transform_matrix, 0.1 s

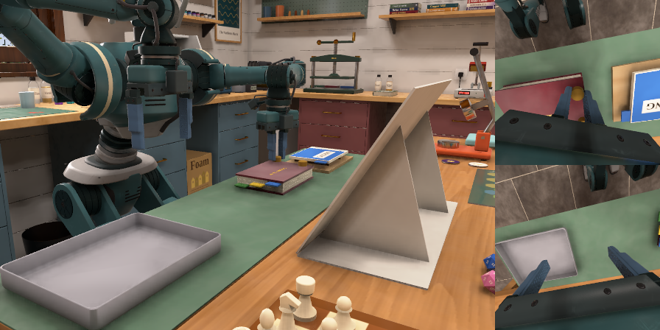R 402 -338 168, 0 0 -100, 0 100 0, 110. L 402 111 53, 0 0 -100, 41 91 0, 23. Base. Camera 890 -880 291, -49 84 -23, 86 51 1
right matrix: -1.000 0.001 -0.001 0.402 0.001 1.000 0.001 -0.338 0.001 0.001 -1.000 0.168; gripper: 0.110
left matrix: -0.914 0.406 0.001 0.402 0.406 0.914 0.002 0.111 0.000 0.002 -1.000 0.053; gripper: 0.023
base: 0.000 0.000 0.000

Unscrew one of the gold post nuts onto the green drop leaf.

right matrix: -1.000 0.001 0.000 0.402 0.001 1.000 0.001 -0.338 0.000 0.001 -1.000 0.168
left matrix: -0.995 -0.097 0.008 0.402 -0.097 0.995 0.000 0.111 -0.008 0.000 -1.000 0.053; gripper: 0.019
